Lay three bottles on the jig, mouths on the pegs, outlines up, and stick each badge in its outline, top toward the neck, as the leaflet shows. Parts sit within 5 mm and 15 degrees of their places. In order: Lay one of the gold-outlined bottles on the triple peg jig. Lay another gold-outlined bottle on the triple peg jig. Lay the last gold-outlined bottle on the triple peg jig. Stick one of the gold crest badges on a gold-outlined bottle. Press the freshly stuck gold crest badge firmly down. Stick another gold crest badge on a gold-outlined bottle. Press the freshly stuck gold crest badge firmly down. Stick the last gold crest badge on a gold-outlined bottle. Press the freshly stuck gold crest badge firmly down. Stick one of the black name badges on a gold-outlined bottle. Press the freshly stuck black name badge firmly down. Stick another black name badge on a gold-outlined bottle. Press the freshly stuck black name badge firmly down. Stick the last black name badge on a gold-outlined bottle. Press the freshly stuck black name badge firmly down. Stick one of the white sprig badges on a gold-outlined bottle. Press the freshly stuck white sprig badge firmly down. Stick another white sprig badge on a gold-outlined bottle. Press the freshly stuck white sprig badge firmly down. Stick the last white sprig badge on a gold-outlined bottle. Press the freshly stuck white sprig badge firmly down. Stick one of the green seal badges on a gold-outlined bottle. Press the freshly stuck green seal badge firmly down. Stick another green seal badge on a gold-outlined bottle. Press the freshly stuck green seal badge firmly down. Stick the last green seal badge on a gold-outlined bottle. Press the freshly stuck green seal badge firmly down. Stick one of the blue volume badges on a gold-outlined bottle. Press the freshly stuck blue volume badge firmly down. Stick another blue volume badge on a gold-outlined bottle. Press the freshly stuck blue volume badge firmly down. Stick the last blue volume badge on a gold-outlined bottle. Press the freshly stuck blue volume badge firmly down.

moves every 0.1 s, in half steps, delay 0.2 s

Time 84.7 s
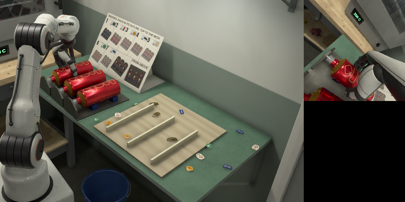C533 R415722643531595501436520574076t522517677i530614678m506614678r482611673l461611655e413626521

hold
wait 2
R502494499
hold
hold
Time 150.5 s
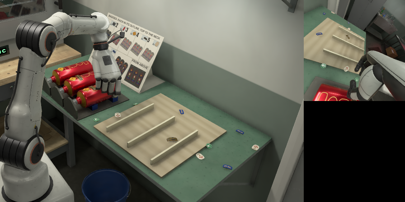C533 R472712582491598517544520412020t524538654i524595656m509562605r486557593l470556584e422618504

R599522433488546493500i499503501
R594522438488544493500l500500501
R596522437488544493500
R601524433488542493500
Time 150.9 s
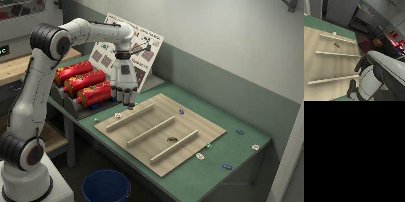C533 R494716568500599510512510401019t524538655i524595656m509562605r486557593l470556584e432622508

R597526434490536494500
R599528433490532494500
R597530434492528493500
R584528443495520494500
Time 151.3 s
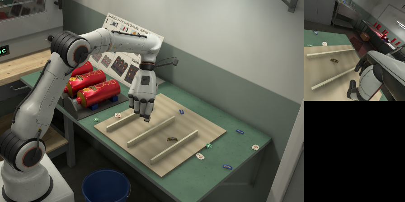C533 R516722553506600501481502402020t524538655i524595656m509562605r486557594l470556584e446630512

R563524455496512497500
R538518473498506496500
R515512491
R501502497
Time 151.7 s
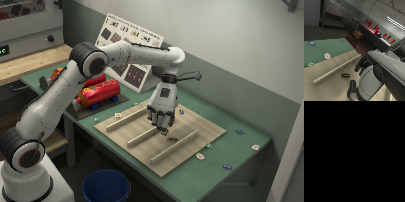C533 R535728540507600495465498406020t524538655i524595656m509562605r486557594l470556584e459639513

R499498498
hold
hold
hold
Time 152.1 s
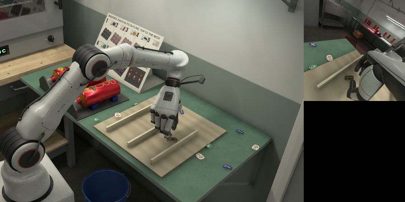C533 R537730539509599495464499407020t524538655i524595656m509562605r486557594l470556584e460640512

hold
hold
R497500499
hold
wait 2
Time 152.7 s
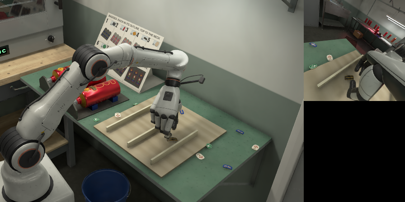C533 R537730539509599495465499406020t524538655i524595656m509562605r486557594l470556584e460640512

R501504497502500504500
R505514496502502510500
R508528494503502512500
R510538493505502511500
R505530496503500507500
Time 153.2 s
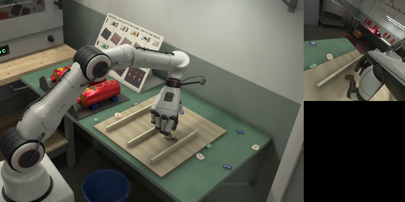C533 R537731539506600496464498407020t524538655i524595656m509562605r486557594l470556584e462641513

R503518496502500504500
R499508498
hold
hold
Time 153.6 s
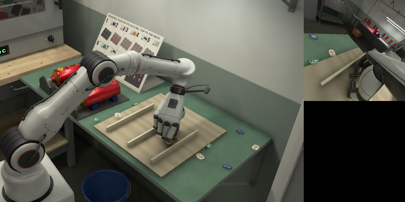C533 R539738538499600498464498407020t524538655i524595656m509562605r486557594l470556584e466646514

Rt500504500i500498500
Rt501509500i501492500
Rt500512500i501489501
Ri501489501
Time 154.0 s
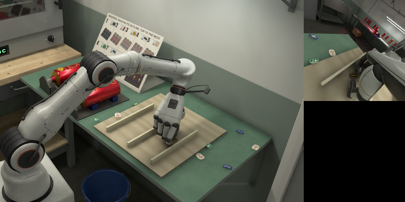C533 R539738538499600498464498407018t524539655i524595656m509562605r486557594l470556584e466646513

Rt500506500i500496500
Rt500493500i500500499
Rt501495498i501498498m500500498r500500498l500500499
Rt501496499m500500496r500500496l501500496
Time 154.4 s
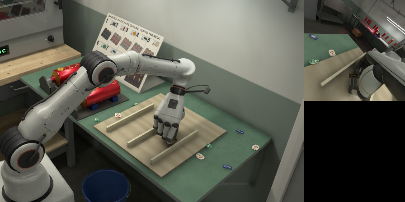C533 R539738538499600498464498407004t524549655i525586657m509562605r486557594l470556584e466646513

Rt501502499i501495499m500500495r500500496
R499496498t500504500i500495500m500500495r500500496l501501496
R496488502m500500495r500500496l501501496
R488476508500498500500m500500496r500501496
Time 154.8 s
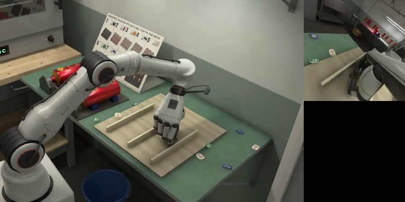C533 R539739538499600498464498407006t525545653i526582655m509562600r486557590l470556581e466646513

R466460522500490500500t500503500i500497500m500501497r500501497l500501497
R442446541501482502500r500502498
R420444560501474502500
R411452569501466502500t501504499i501496499
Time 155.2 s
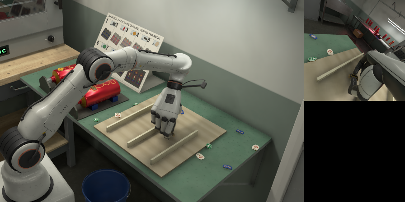C533 R534732542499600498469498405003t524547654i526581656m509562595r486558585l470557577e463643514

R404460574501462502500l500500501
R404462574501458502500
R404466574502454504500
R403468572502452504500i500496498l501500500
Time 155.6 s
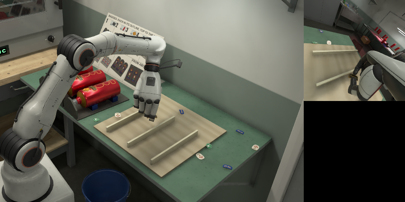C533 R514722558499600499495499400003t525547655i526580657m509563595r486559585l469558577e448633515

R407470570502448504500m500500499r499500499l501500499
R409472569502446504500
R409474569502444504500m500500498r500501498l500500499
R412476566504444505500r500501498l500501499
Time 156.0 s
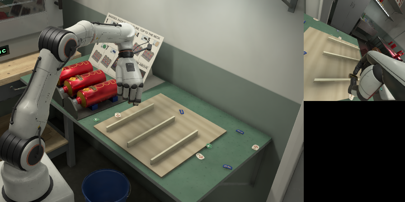C533 R493716574497600499533500406003t525547655i526580657m509563595r486559584l469558576e434627516

R414476567504442505500m500500498l500501499
R412476566504440505500l501501499
R411478569504442505500t500504499l501500499
R413478568504444503500
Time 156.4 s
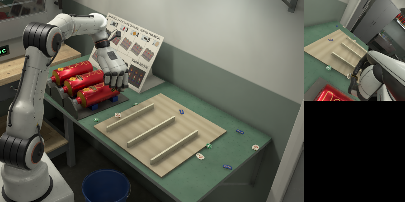C533 R474711590495600498571502429003t525547655i526580657m509563592r486560583l469558575e423623514

R410478571506444504500
R406480573506444504500
R404482574504448505500t500503498m500500501l500500501
R404484574504452505500r500500501
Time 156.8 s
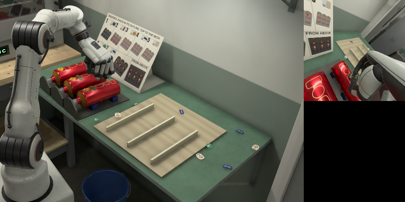C533 R454706606494600497594504466003t525547655i526580657m509563592r486560582l469558574e414621513

R403488576504456505500m500500502l501499501
R405492576506460504500t500503499
R407502575506464504500
R410510571504466505500t500504499
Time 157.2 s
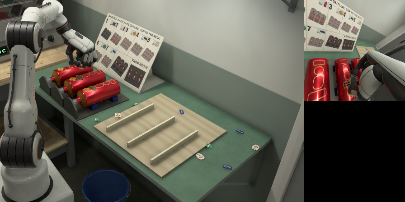C533 R432704623494600495600506502003t525547654i526580657m509563593r486560583l469558576e408623516

R433522554504476503500m500500499r500500499l500501499
R455530537504484503500
R479526517
R494516507t500503499l501500500
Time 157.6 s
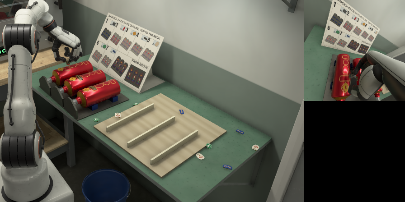C533 R414707637494600494597507524003t524547655i526580657m509563593r486559583l469558575e402629524

R503506501
R504502498503500501500m500500501r500500501l501499501
R501500497503500501500
hold
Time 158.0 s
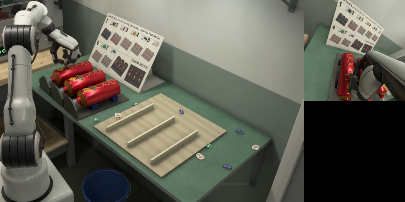C533 R412711639493600495596508526003t524547655i526580657m509563593r486559583l470558575e401630526

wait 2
Rm500500501
Rl500500501
R503496496
hold
R503498496
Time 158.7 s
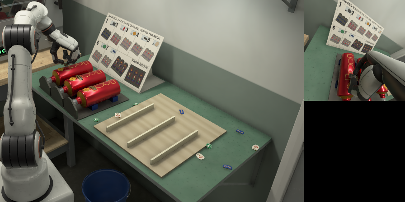C533 R412711639493600496596508526003t524547655i526580657m510562594r486559584l469557576e401630526

hold
hold
R500498500500496500500
R500500500500490500500
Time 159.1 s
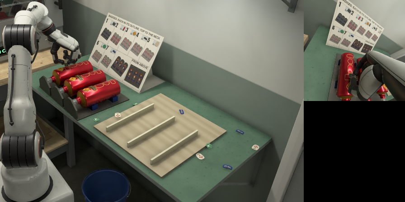C533 R413711639493600496596508526003t524547655i526580657m510562594r486559584l469557576e401629525

R501502502500482500500
R501504502502476499500
R499510503502476499500
R499512503502478499500t500502499i501497498
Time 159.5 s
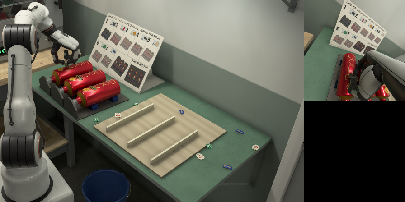C533 R413711639494600495593508536003t524547655i526580657m510562594r486559584l469557576e401629524

R501512502502484499500t500501500i500499500
R502510499502490499500t500499500i500501500
R499506498i500502500
Rt500497500i500503500
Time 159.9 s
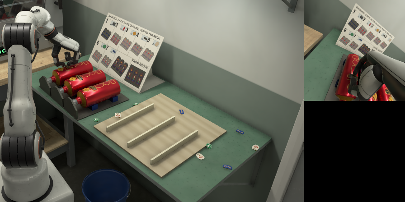C533 R413714640495600495587507549003t524547655i526580657m510562594r486559584l469557576e402627522

Rt500496500i499506500m500500502r500499502l500499502
R500494496501500502500t500497500i499507500m500499506r500498504
R494486492498500505500t500500499i499505500m499499508r500497505l500500504
R488478488494500511500t500501500m499500507r500498505l500501504
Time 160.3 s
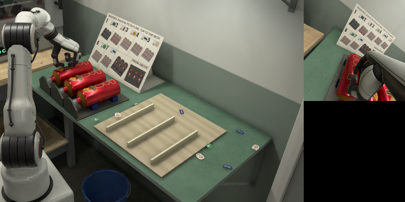C533 R413715640495600495586506550008t524544655i525585657m509562596r486559585l469557577e402627522

R476482482493500514500m500500503r500500503
R469494477494500516500t500501500m500501503r500500503l501500502
R479504483495500513500m500500502r500500503
R495506494495500509500r500500503l501499501
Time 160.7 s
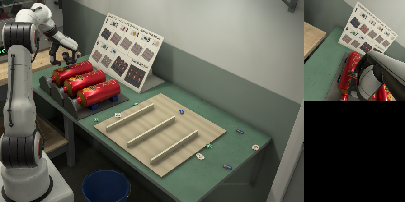C533 R408712637487599492586515549010t524544655i525589657m509561603r486557590l469557582e403626520

R501510497m500500501l500499501
R501512497499500503500l500499501
Rl500499501
Rl501499501
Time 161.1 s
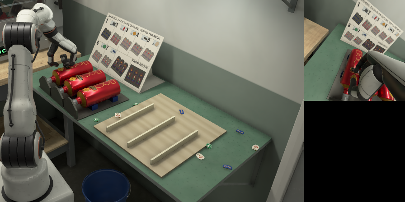C533 R406714636482598489585521549009t524545654i525588656m509561605r486557594l469556583e403626520

R502496495
R504490494
R506492490
R508498489
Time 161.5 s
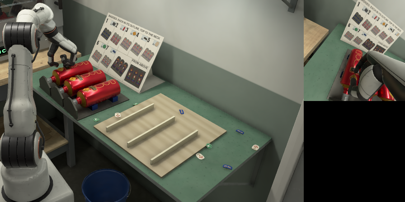C533 R406714636481598489584522549009t524545654i525588657m509561605r486557594l470555584e404625520

R505506491
R503508496
R500508496
hold
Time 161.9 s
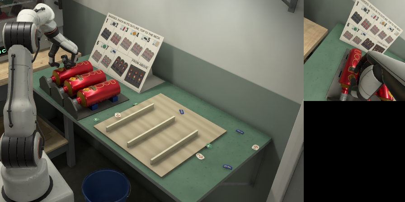C533 R408714635481598489584522549008t524545654i525588656m509562605r486557594l470555584e404625519

R498506496
hold
R498504496
R499490494i499502502
R506474490t500497500i499505502
R523454478500502500500t500492500i499509500
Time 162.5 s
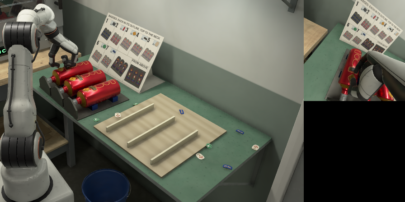C533 R408714635481598490585521549008t524545654i525587656m509562605r486557594l470555584e404624519

R544446462501504497500i499507499
R568456442502504495500
R583476428502506495500
R592494419501506493500
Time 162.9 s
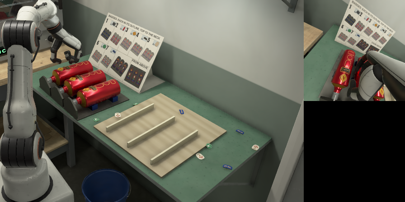C533 R415705629482598491586520548020t524538654i524596657m509562605r486557594l470555584e406621513

R597504415502508490500
R599514414504510489500
R596520417504510489500
R596526417503510488500
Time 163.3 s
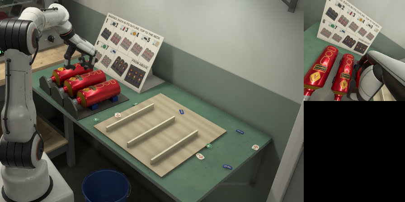C533 R435704612487599494589514543021t524537654i524596656m509562605r486557594l470555584e410614497

R594528418503510488500
R595534415503510488500
R594538418501510488500
R588546423502508490500
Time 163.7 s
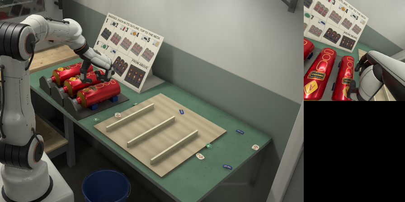C533 R457710594494600498593506537021t524537654i524596656m509562605r486557594l470555584e411611483

R583554428502506490500
R564558443501506493500
R541554465499504494500
R522544481
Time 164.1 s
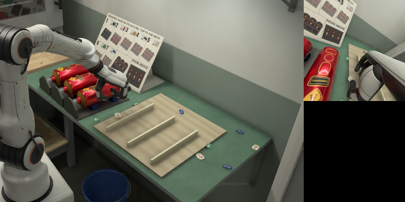C533 R476721578499600500595501532021t524537654i524596656m509562605r486557594l470555584e411610476

R509528491
R503512496
hold
hold
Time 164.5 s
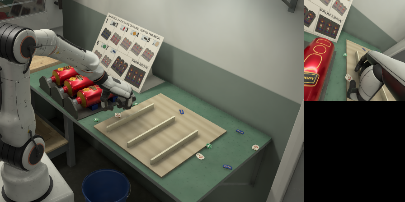C533 R480729574501600500595499531021t524537654i524596656m509562605r486557594l470555584e413611479

R499500498502500499500
hold
hold
hold
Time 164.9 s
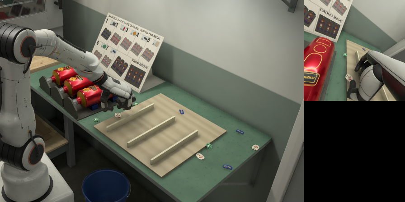C533 R480730574501600500595499531021t524537654i524596656m509562605r486557594l470555584e413611479

R502504499500506500500
R500514500500512500500
R501530502500514500500
R501540502500518500500
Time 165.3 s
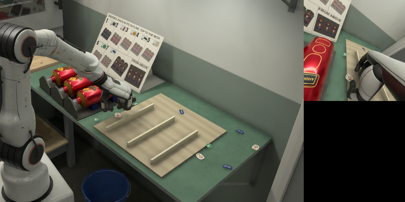C533 R480730574501600500596499528021t524537654i524596656m509562605r486557594l470555584e413611480

R500536500500512500500
R500522500500506500500
R499510498
Ri500500501
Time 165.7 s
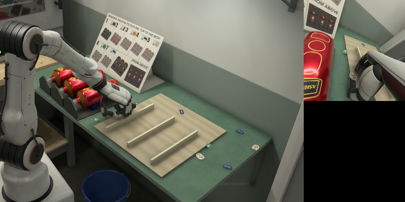C533 R480738575501600500598499519021t524537654i524596656m509562605r486557594l470555584e416612487

hold
Rt500507501i500496501
Rt500506500i501490501
Rt500506500i501493501
Rt500503499i500498499m500500498r500501498l500500499
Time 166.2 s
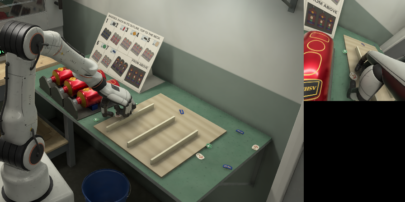C533 R480738575502600500598498518019t524538654i524596656m509562605r486557594l470555584e416612487

Rt501508497i501495497m500500495r500500496l500500497
Rt501512496i501491496r500500496l501501496
Rm500500495r500500496l501501496
Rt501510497i501490497m500500496r500500496l501501496
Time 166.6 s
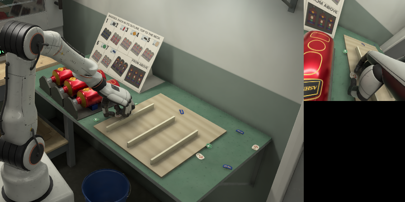C533 R480739575501600500598499518008t524546653i525588654m509562603r486557592l470555583e416612488

Rt501511496m500500496r499500496
Ri502489496m500500496r499501496l500501497
Rt501512496m500500496r500501496l500501497
Rm500500496r500501496l500501497
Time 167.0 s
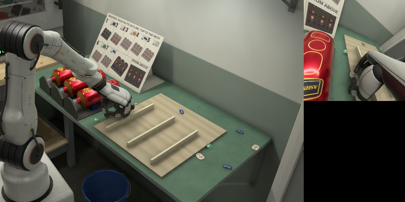C533 R480738575501600500598499518006t524547654i525588655m509562597r486557587l470557578e416612488

Rm500500496r500501496l500501497
hold
Rm500501497r499502498l500501498
hold
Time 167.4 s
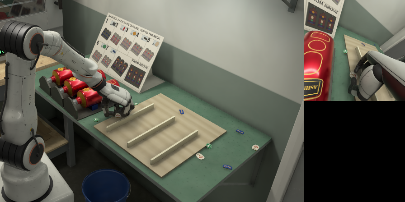C533 R480738575501600500598499518006t524547654i525588655m509562592r486558582l469558574e416612488

R501494497
R499474498t501510496m500501500r500502499
R495444504502512499500t501508496i501491496m500501499l500501499
R488418512502532499500t501505497i501494498r500502499
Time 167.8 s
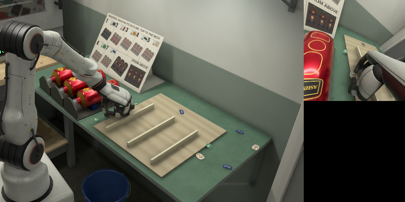C533 R480738575501600500598499518006t524548654i525588655m509563589r486559580l469559572e416612487

R478410524498550501500t501504498i501495499
R469422532498558501500t501505497i501495498l501500500
R461440543499564503500t500506497i501494497
R451454552499568503500t500507497i501493497
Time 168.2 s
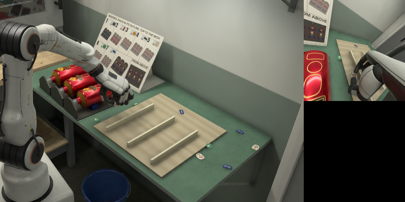C533 R478722578502600501600498495007t525547654i525587656m509564588r486561579l468560572e414612486

R442468560497568504500t500509497i501492497m500500501
R437478567497566504500
R438490565499554503500t501508497
R448506553500534504500
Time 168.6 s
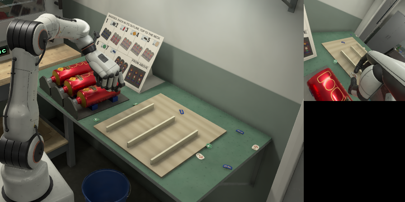C533 R467711589502600501585499448007t524547654i525587656m509564588r486561579l469560572e416617504

R465512534500518504500t501507497i501492496
R484512514t501506498i502493497
R495508503i501493497
Rt500505498i501494497
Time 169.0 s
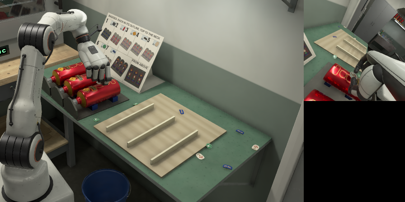C533 R456711601501600500566499425007t524547654i525587656m509564589r486561579l469560572e416627522

Rt500503498i500497498l500499501
Rt500502499m500500502r500499502l501499502
Ri500498499m500499504r500498503l501498503
Rt500503499m500499504r500498503l501499503
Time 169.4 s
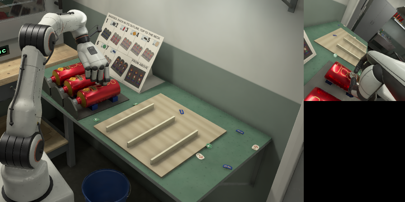C533 R456713601501600500566500425007t524547655i525587656m509564589r486561579l469560572e416627522

Ri500497499
hold
hold
R501504497
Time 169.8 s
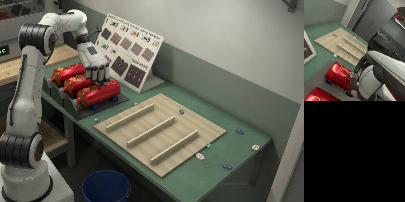C533 R456713602500600500566500425007t524547655i525587656m509563593r486559583l469558575e416627522

R501510497t500502499i500498499
R499512498500502500500t500501500i500499500
R499510498t500499500i500501500
Rt500498500i500502500
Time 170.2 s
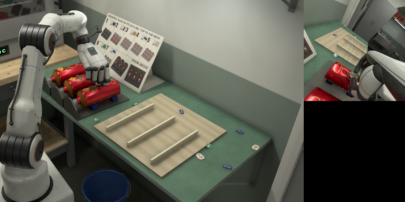C533 R456714602500600500566500425007t524547655i525587656m509563593r486559583l469558575e416627523

Rt500497500i500503500
R501498497502500499500t500494500i499505500m500499504r500499503l500499502
R499494498503500501500m500499508r500498506
R493480503508500507500i499503500m500500508r500499506l501497505
